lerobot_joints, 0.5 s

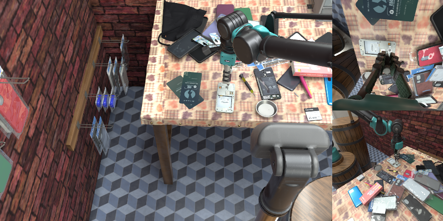R joints -82 33 124 0 90 140, 301 624 79, 0 0 -100, 84 54 0, 13. Camera -354 90 1116, 32 46 -83, 76 -65 -7
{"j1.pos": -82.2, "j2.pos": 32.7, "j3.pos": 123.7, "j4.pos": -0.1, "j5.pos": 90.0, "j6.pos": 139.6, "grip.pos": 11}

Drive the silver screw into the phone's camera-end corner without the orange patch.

{"j1.pos": -82.0, "j2.pos": 33.0, "j3.pos": 123.7, "j4.pos": -0.1, "j5.pos": 90.1, "j6.pos": 168.2, "grip.pos": 0}
